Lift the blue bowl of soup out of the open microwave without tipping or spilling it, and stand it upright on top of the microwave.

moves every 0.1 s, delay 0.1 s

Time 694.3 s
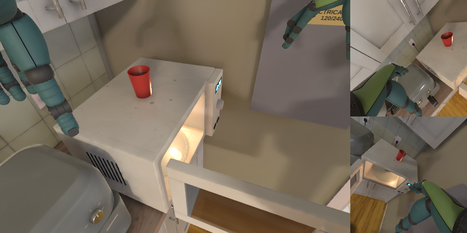C541 R568548352501600500424501565096t515488623i521606624m504606625r487607622l472604602e661538354 L458532295500600500576500434096t515512623i521394624m504394625r487393622l472396602e496531212

hold
R496505498501502500500
R489512495502506501500
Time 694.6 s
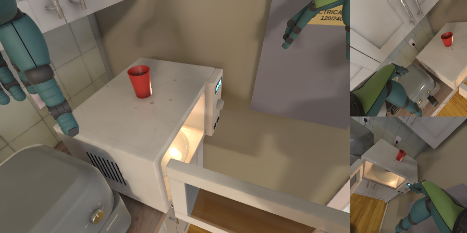C541 R568548352501600500425501566096t515488623i521606624m504606625r487607622l472604602e661538354 L458532296499600500576500434096t515512623i521394624m504394625r487393622l472396602e496531212

R480520491503510502500
R473528488504513503500
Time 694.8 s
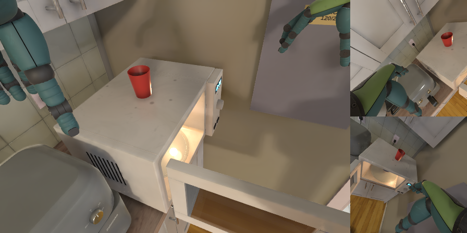C541 R565551351500600502428499570096t515488623i521606624m504606625r487607622l472604602e660538354 L458532296500600500576500434096t515512623i521394624m504394625r487393622l472396602e496531212

R469533486505515503500
R467536486505516503500
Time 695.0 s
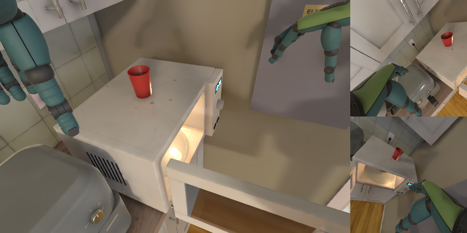C541 R559558348498600505436495577096t515488623i521606624m504606625r487607622l472604602e655537353 L458532296499600500576500434096t515512623i521394624m504394625r487393622l472396602e496531212

R467539489505515504500e465497492
R468541494505512504500
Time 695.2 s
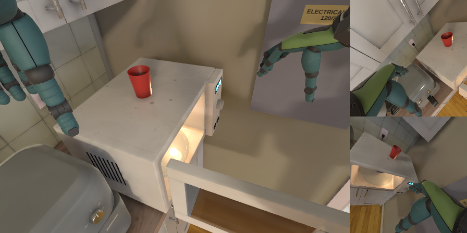C541 R552566345496600509446490584096t515488623i521606624m504606625r487607622l472604602e648536352 L458532295499600500576500434096t515512623i521394624m504394625r487393622l472396602e496531212

R471543499506508504500
R473545504506505504500
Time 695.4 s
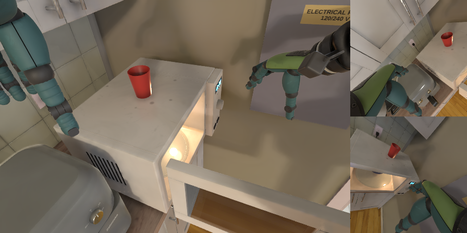C541 R545575344494599514453485587096t515488623i521606624m504606625r487607622l472604602e641537350 L459532295499600500576500434096t515512623i521394624m504394625r487393622l472396602e496531212

R476545510505502504500
R478545514505499504500e484519506
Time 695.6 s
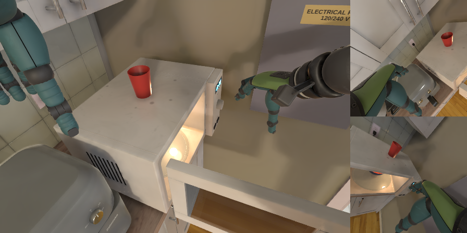C541 R539585345492598518456480588096t515488623i521606624m504606625r487607622l472604602e634540350 L458532295499600500576500434096t515512623i521394624m504394625r487393622l472396602e496531212

R480546517506496504500e489520507
R483544519506494504500e492523510
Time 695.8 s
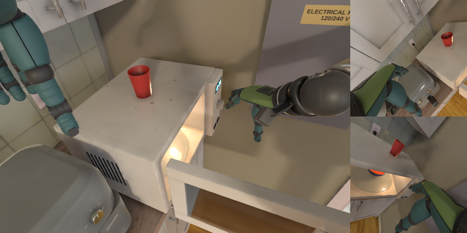C541 R534595349489597522456476586096t515488623i521606624m504606625r487607622l472604602e630544351 L458532296499600500576500434096t515512623i521394624m504394625r487393622l472396602e496531212

R484545521505493504500e495527511
R483545522506492504500e495528511
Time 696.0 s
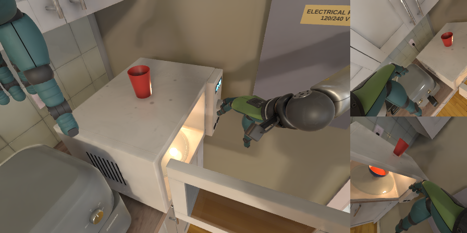C541 R530604353485596525452471583096t515488623i521606624m504606625r487607622l472604602e628549353 L458532295499600500576500434096t515512623i521394624m504394625r487393622l472396602e496531212

R480543522506490504500e494529510
R477542522507489505500e494531509
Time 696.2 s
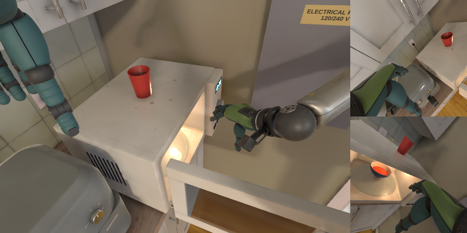C541 R526614358480594528448466578096t515488623i521606624m504606625r487607622l472604602e627555355 L458532296500600500576500434096t515512623i521394624m504394625r487393622l472396602e496531212

R474538521507488507500e493532507
R470533517508487508500e492532505
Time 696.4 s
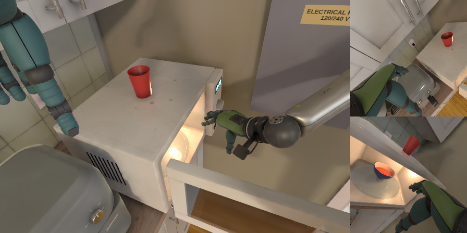C541 R520623362474592531443460572096t515488623i521606624m504606625r487607622l472604602e625562357 L458532296499600500576500434096t515512623i521394624m504394625r487393622l472396602e496531212

R467526514508486508500e491531503
R466518512508485508500e491529501
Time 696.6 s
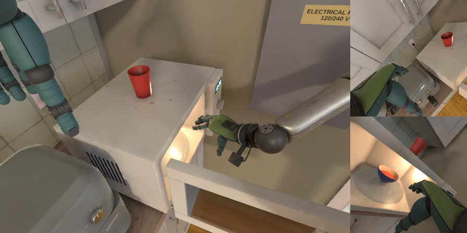C541 R513630365466588533439453563096t515488623i521606624m504606625r487607622l472604602e623568358 L458532295499600500576500434096t515512623i521394624m504394625r487393622l472396602e496531212

R465511509507485509500
R464508507507485509500e493538500
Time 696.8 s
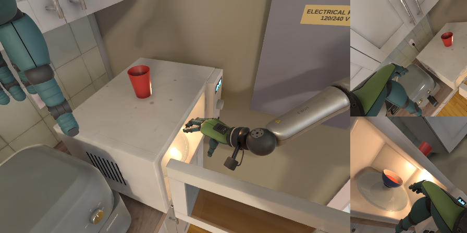C541 R505633367457584533435446554096t515488623i521606624m504606625r487607622l472604602e621575358 L458532296499600500576500434096t515512623i521394624m504394625r487393622l472396602e496531212

R466505506507486509500e495546499
R468504506506487509500e495550497
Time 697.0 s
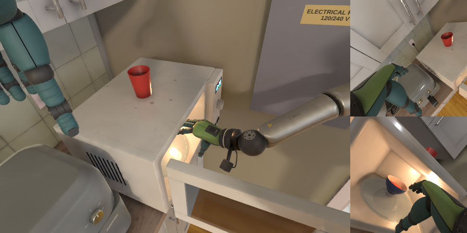C541 R497635368448580531433440544096t515488623i521606624m504606625r487607622l472604602e619582358 L458532295499600500576500434096t515512623i521394624m504394625r487393622l472396602e496531212

R474503505505489507500e495545494
R481503505504492505500e496536493
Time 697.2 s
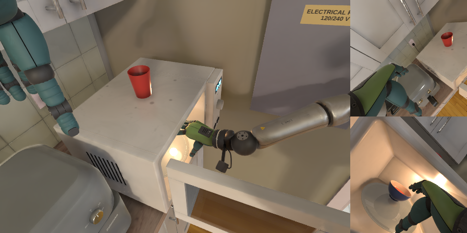C541 R490635368441575529433434535096t515488623i521606624m504606625r487607622l472604602e618592357 L458532296499600500576500434096t515512623i521394624m504394625r487393622l472396602e496531212

R489501504503496504500e498523495
Re499511498
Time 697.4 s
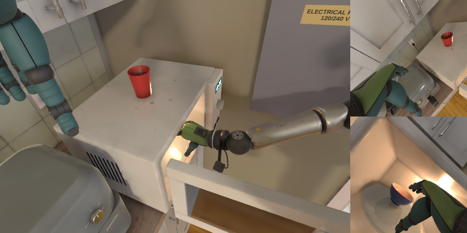C541 R487636369438573528433432530096t515488623i521606624m504606625r487607622l472604602e617600356 L458532296500600500576500434096t515512623i521394624m504394625r487393622l472396602e496531212

R499499500500499501500
hold
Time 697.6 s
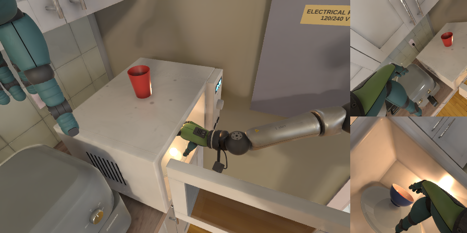C541 R486636369436572528434431529096t515488623i521606624m504606625r487607622l472604602e617602355 L458532296500600500576500434096t515512623i521394624m504394625r487393622l472396602e496531212

hold
Rt500501500
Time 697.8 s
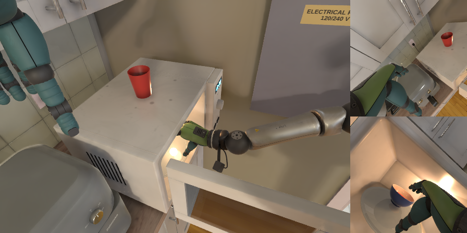C541 R486636369436572527434431528096t515488623i521606624m504606625r487607622l472604602e617602355 L458532296500600500576500434096t515512623i521394624m504394625r487393622l472396602e496531212

Rt502509501
Rt503519503
Rt504521502
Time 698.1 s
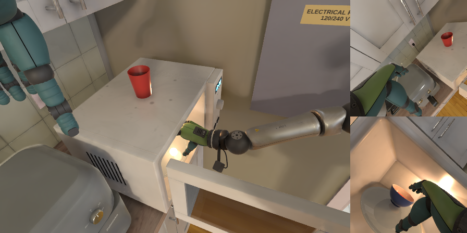C541 R486636369436572527434431528096t515491624i521606624m504606625r487607622l472604602e617602355 L458532295500600500576500434096t515512623i521394624m504394625r487393622l472396602e496531212

Rt503521500
Rt502515499
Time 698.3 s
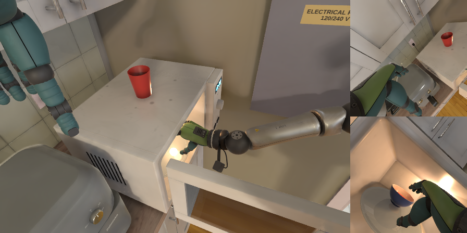C541 R486636369436572527434431528087t518504626i521606624m504606625r487607622l472604602e617602355 L458532295500600500576500434096t515512623i521394624m504394625r487393622l472396602e496531212

hold
hold
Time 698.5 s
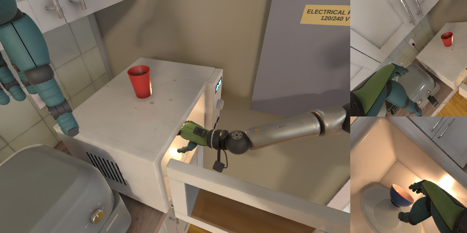C541 R486636369436572527434431528075t519516625i521606624m504606625r487607622l472604602e617602355 L458532295500600500576500434096t515512623i521394624m504394625r487393622l472396602e496531212

hold
hold
R494505506499500497500e492498496
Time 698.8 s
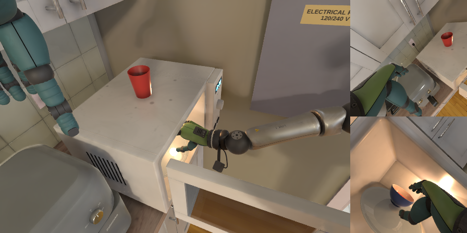C541 R486636369436572527434431528072t520519625i521606624m504606625r487607622l472604602e617602355 L458532295500600500576500434096t515512623i521394624m504394625r487393622l472396602e496531212

R488511511497500493500e483495491
R484514513496500490500e476490486
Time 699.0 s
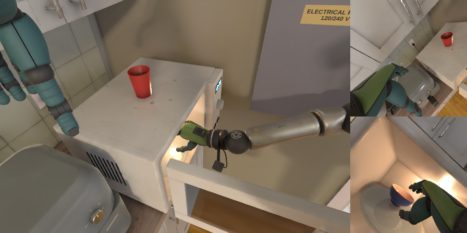C541 R485637370437573527433432529072t520519625i521606624m504606625r487607622l472604602e616602354 L459532295500600500576500434096t515512623i521394624m504394625r487393622l472396602e496531212

R485515513495500490500e473488483
R488515511497500493500e477495484
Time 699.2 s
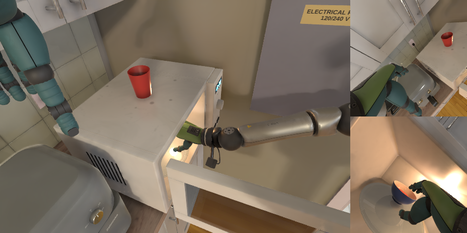C541 R482640373443578525428438531072t520519625i521606624m504606625r487607622l472604602e611600351 L458532296500600500576500434096t515512623i521394624m504394625r487393622l472396602e496531212

R491514507498500497500e484504486
R495514503e490510490
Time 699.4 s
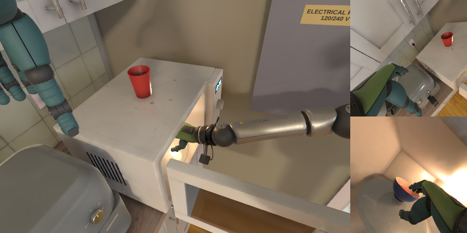C541 R479643375448582522424443532072t520519625i521606624m504606625r487607622l472604602e605599348 L458532295499600500576500434096t515512623i521394624m504394625r487393622l472396602e496531212

R498511502500501499500e495511494
R501508499e501509499
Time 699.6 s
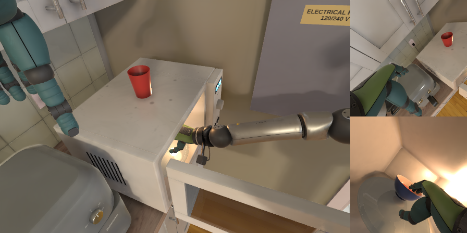C541 R478646376448583521424444533072t520519625i521606624m504606625r487607622l472604602e603601345 L458532296499600500576500434096t515512623i521394624m504394625r487393622l472396602e496531212

R505504498500500500500
R507502497
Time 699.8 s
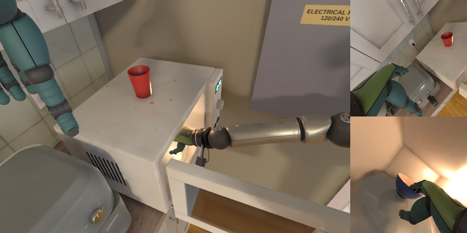C541 R478648376449583522424444533072t520519625i521607624m504606625r487607622l472604602e603603345 L458532295500600500576500434096t515512623i521394624m504394625r487393622l472396602e496531212

R508501496i500497501
R508501496i500495502
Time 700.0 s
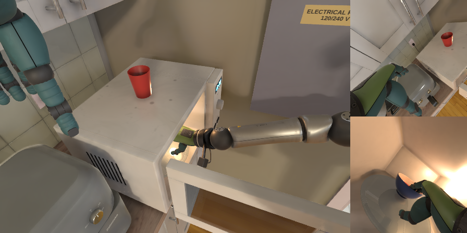C541 R479648375449583522424444533073t520519625i521607624m504606625r487607622l472604602e605603346 L458532296500600500576500434096t515512623i521394624m504394625r487393622l472396602e496531212

R509501496i500494502
R509501497i500494502
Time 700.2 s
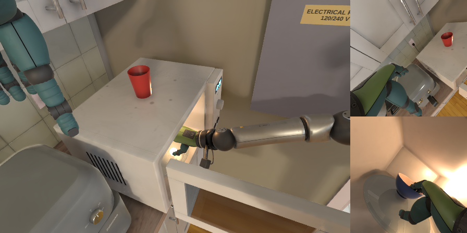C541 R481648374449583522424444533072t520519625i521606624m504606625r487607622l472604602e607604348 L458532295500600500576500434096t515512623i521394624m504394625r487393622l472396602e496531212

R507501496500500500500
R503500498501500501500i500494502
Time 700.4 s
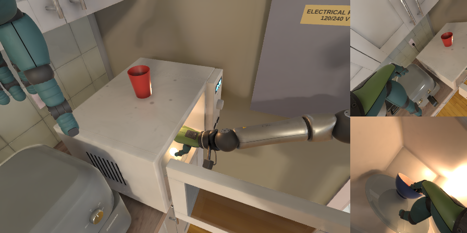C541 R483648374448583522424444533072t520519625i521605624m504606625r487607622l472604602e610605350 L459532295500600500576500434096t515512623i521394624m504394625r487393622l472396602e496531212

R499499499501500502500
R493498501501500503500
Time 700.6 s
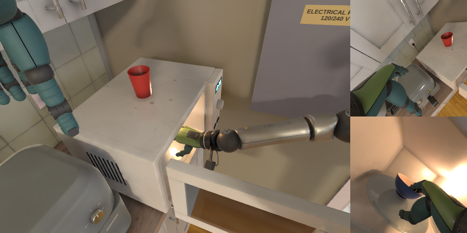C541 R484648373448582523424443533071t520519625i521604625m504606625r487607622l472604602e611606351 L458532295500600500576500434096t515512623i521394624m504394625r487393622l472396602e496531212

R488497502502500504500i500499500
R485496503502500505500i500504499
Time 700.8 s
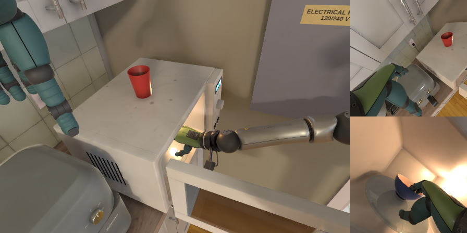C541 R483647374446581523426441532069t520519625i521601626m504606625r487607622l472604602e611607350 L459532296500600500576500434096t515512623i521394624m504394625r487393622l472396602e496531212

R486495503502500505500i500506498
R486495503503500505500
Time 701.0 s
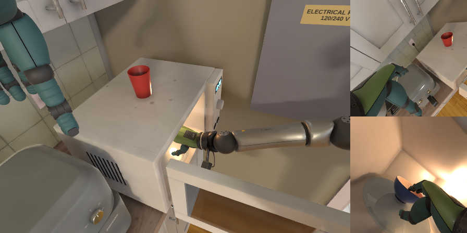C541 R479647374443579524428438531069t520519625i521599626m504606625r487607622l472604602e608610347 L458532295500600500576500434096t515512623i521394624m504394625r487393622l472396602e496531212

R486495503503500505500
R486495503502500504500
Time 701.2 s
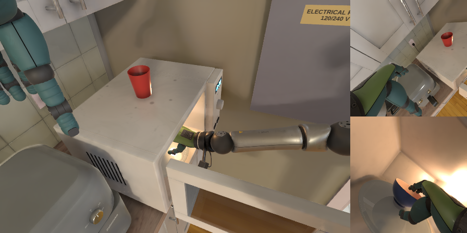C541 R476645375440576526430435530071t520519625i521603625m504606625r487607622l472604602e605612344 L459532296499600500576500434096t515512623i521394624m504394625r487393622l472396602e496531212

R488497503502500504500
R493498502
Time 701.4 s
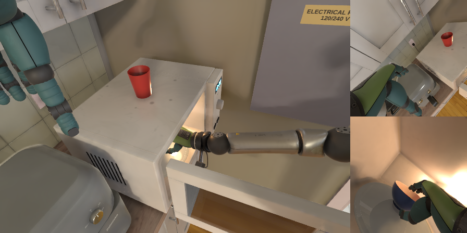C541 R473644375438574527432433529071t520519625i521604625m504606625r487607622l472604602e602613340 L458532296499600500576500434096t515512623i521394624m504394625r487393622l472396602e496531212

R498500501
hold
